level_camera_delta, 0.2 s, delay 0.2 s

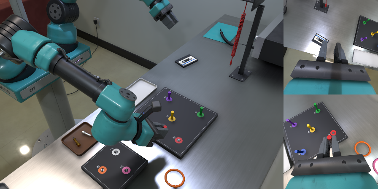R 49 605 505, 77 54 34, 43 -4 -90, 11. L 124 486 1014, 64 65 -40, -53 -1 -85, 23. Camera 1543, -1 66 75, 100 2 0

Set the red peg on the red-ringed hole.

R502523493506504498489 L500500500
